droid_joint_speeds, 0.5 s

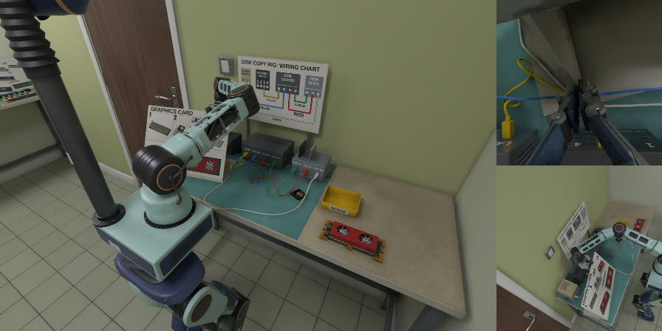R joints 12 75 76 70 -57 98 -139, 506 202 939, -35 -8 -93, -24 97 1, 2. Torso joints 381. Base. Camera -299 -495 1527, 70 45 -56, 53 -85 -2

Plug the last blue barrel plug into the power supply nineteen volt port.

[0.13, -0.03, -0.01, 0.10, 0.03, -0.04, 0.06, 1.00, 0.000, 0.000, 0.000, 0.000]
